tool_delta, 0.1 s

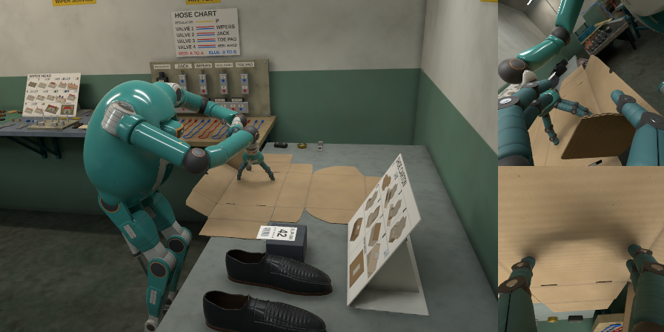R -13 716 1666, 5 93 35, -98 -3 21, 126, tips 0 -75 145, 12 73 147, -12 74 147. L -127 593 1766, -22 17 -96, -68 68 27, 83, tips 0 52 145, 12 -49 147, -12 -48 147. Base. Camera 735, -2 37 93, 100 6 0

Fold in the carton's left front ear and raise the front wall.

R504500507500501500491t500507503i500489504m500500500 L483475497501502486497t500497500i500500500m500500500
